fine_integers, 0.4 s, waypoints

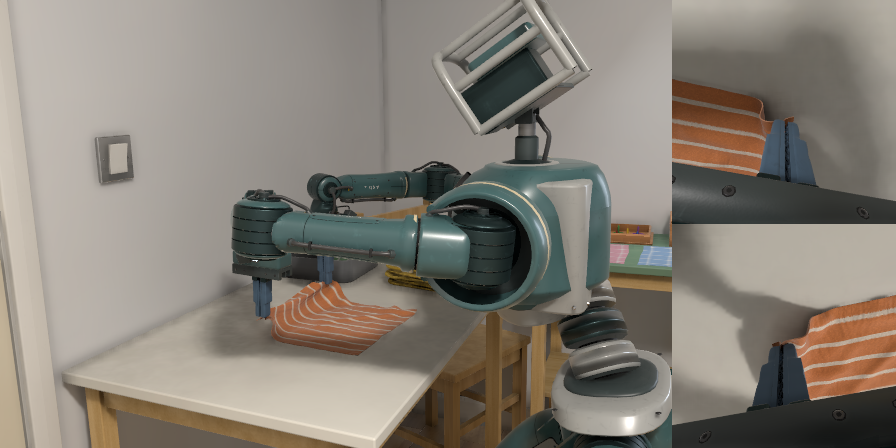R 504 -177 840, 2 -1 -100, -100 6 -2, 2. L 521 61 836, 4 1 -100, 100 -5 4, 2. Base. Camera -169 1098 1237, 44 -88 -19, -90 -44 -4
50388,-17747,83986,-21410,22804,-326,205,52114,6140,83599,22625,21530,517,174,0,0,0

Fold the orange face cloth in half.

47139,-17700,86978,-21570,22795,-168,0,48844,6204,86704,22756,21743,139,0,0,62,-1
